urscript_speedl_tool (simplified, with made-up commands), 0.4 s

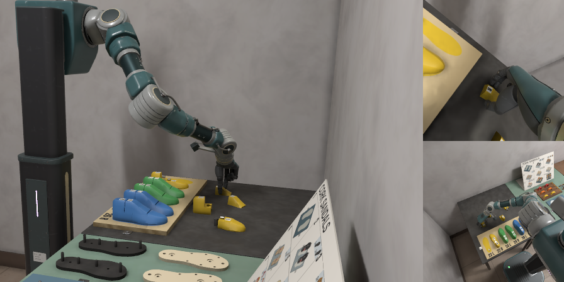R 55 490 1459, -1 100 0, 20 0 98, 40, tips 15 19 124, 23 74 125, 7 74 125, -10 40 66, -21 39 60. Base. Camera 511, 1 21 98, 100 -4 0

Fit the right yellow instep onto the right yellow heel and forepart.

speedl(in_tool([-0.001, -0.001, 0.004, 0.00, 0.00, 0.00]), a=5)
rq_move(162)
set_thumb([0.000, 0.011, 0.000])
set_index([0.000, -0.013, 0.000])
set_middle([0.000, -0.010, 0.000])
set_ring([0.000, 0.000, 0.000])
set_little([0.000, 0.000, 0.000])
set_base([0.000, 0.000, 0.000])
